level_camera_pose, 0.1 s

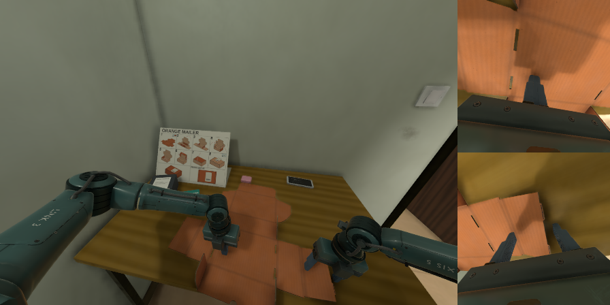R 287 549 233, -16 99 4, 94 17 -28, 75. L -14 559 300, 9 100 -3, 95 -10 -28, 0. Base. Head 11 29. Camera 574, 0 49 87, 100 0 0
R572637308484599504594517472075 L497640325509600497595490472000 B500500500 E500500

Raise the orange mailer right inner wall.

R571637309483598504594518472035 L497642325510599497595490472000
